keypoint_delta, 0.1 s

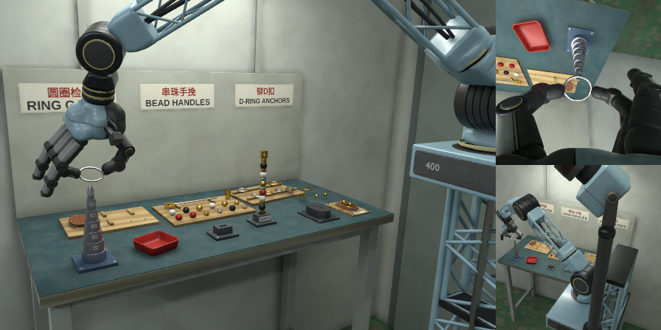R -330 229 885, -23 93 28, -78 0 -63, 44, tips 0 -36 159, 30 95 176, 0 32 160, -30 95 176. Base. Camera 1257, 1 22 98, 100 -3 0

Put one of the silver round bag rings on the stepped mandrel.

R499504500489500491512500510t500503499i500500500m500494498r500500500 B500500500
